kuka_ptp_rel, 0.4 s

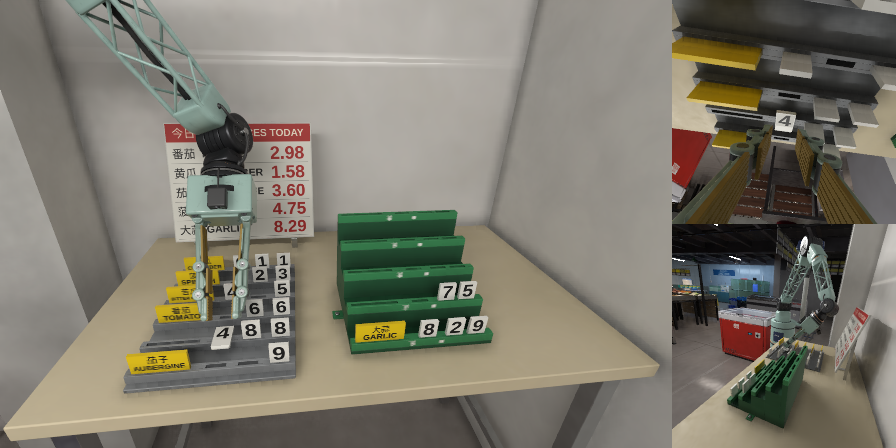R joints -39 43 101 -33 67 -29, 640 282 72, 0 -64 -77, 100 0 0, 39. Torso joints 24. Base. Camera 783 -219 456, 11 90 -41, 99 -12 1

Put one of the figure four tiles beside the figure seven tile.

PTP_REL {A1 0.01, A2 0.58, A3 0.16, A4 -0.18, A5 -0.62, A6 0.44}
